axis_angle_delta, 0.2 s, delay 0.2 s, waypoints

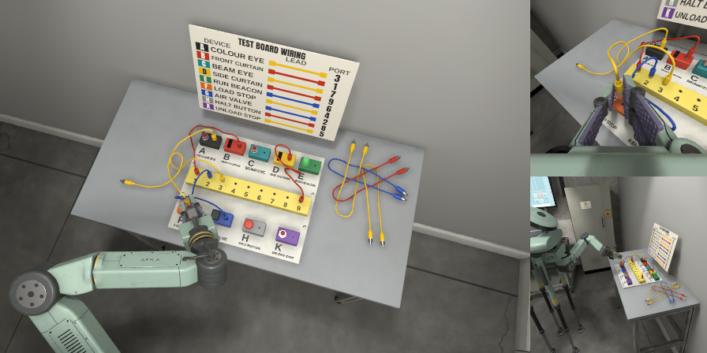R 696 150 989, 52 64 -56, 72 -68 -10, 13. Base. Camera 520 -164 2020, 31 15 -94, 42 -91 -1

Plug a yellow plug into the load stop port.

position: 0.0 -0.2 -3.2; rotation: -0.81 0.21 -0.54 0.6; gripper: 0.8
base: 0.0 0.0 0.0
